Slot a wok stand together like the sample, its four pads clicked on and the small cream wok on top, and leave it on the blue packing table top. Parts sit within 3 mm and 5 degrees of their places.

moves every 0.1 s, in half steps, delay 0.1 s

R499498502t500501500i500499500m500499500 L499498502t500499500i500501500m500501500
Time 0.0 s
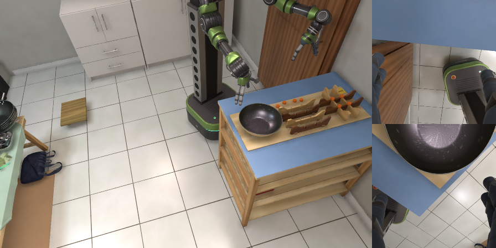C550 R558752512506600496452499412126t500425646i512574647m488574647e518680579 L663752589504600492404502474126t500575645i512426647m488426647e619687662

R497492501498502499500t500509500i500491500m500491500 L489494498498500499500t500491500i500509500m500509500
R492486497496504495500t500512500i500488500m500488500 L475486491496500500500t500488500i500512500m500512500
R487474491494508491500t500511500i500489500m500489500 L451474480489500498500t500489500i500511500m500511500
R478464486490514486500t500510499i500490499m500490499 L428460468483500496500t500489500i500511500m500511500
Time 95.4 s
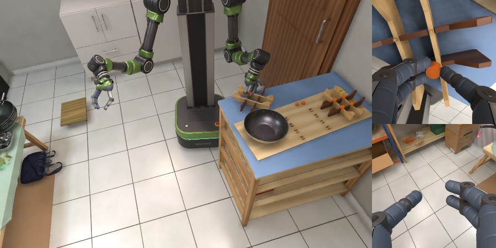C550 R369735486481557420403500523032t500475646i512524647m488524647e411747590 L572778540505600503423506436012t500516645i512488647m488486646e556761622

L488528504
L498516503
hold
Lt500489496m500510496
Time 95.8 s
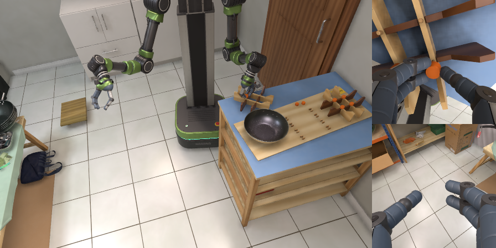C550 R369735486481557420403500523032t500475646i512524647m488524647e411747590 L570782541504600503422505437012t500516645i512488647m488486646e555762624

hold
hold
L503510502
L504522500
L504528500
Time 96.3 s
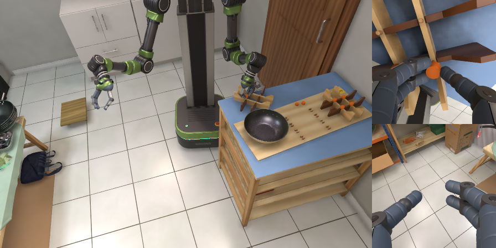C550 R369734486481557420403500523032t500475646i512524647m488524647e411747590 L570783541504600503422505437012t500516645i512488647m488486646e555762625

L503526502t500491497i500508497m500507497
Lt500497499i500503499m500503499
L501508503t500501500i500499500m500499500
Lt500502500i500498500m500498500
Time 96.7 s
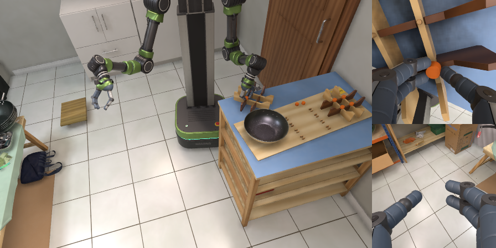C550 R369734486481557420403500523032t500475646i512524647m488524647e411747590 L570787541504600503422505437014t500517645i512487647m488486646e555762626

Lt500503500i500497500m500497500
Lt500504500i500496500m500496500
Lt500508500i500489500m500491500
Lt500506500m500493500
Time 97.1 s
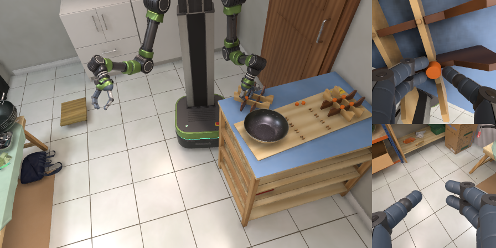C550 R369735486481557420403500523032t500475646i512524647m488524647e411747590 L570787541504600503422505437023t500522645i512482647m488481646e555762626

Lt500503500i500494499
hold
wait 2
L502482501
L500466500499500502500
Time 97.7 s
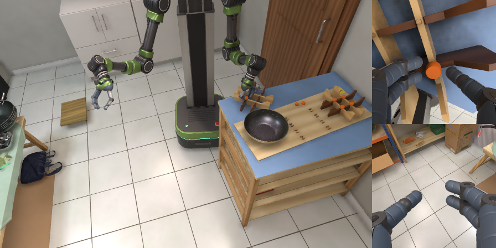C550 R369735486481557420403500523032t500475646i512524647m488524647e411747590 L570787541504600503422505437032t500525645i512476646m488476646e555762626

L493460496496500507500
L485470490492500512500
L481488485489500514500
L481506485489500514500
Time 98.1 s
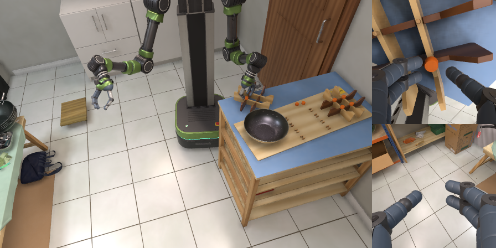C550 R369735486481557420403500523032t500475646i512524647m488524647e411747590 L569781539500600500422500437032t500525645i512476646m488476646e555762624

L488522492
L494534498
L499538502
L501542503i500499501m500499501
